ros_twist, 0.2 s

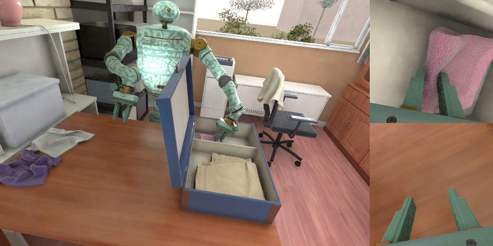R 702 -109 222, 51 -15 -85, -29 -96 0, 47. L 546 403 48, 10 -34 -94, -6 -94 34, 19. Base. Camera 1480 196 709, -85 0 -52, -5 99 9

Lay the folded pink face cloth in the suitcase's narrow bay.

right_twist: {linear: {x: 0.000, y: 0.000, z: 0.000}, angular: {x: 0.00, y: 0.00, z: 0.00}}
right_gripper: {position: 0.047}
left_twist: {linear: {x: -0.002, y: 0.021, z: 0.006}, angular: {x: 0.07, y: -0.02, z: -0.01}}
left_gripper: {position: 0.029}
cmd_vel: {linear: {x: 0.000, y: 0.000}, angular: {z: 0.00}}
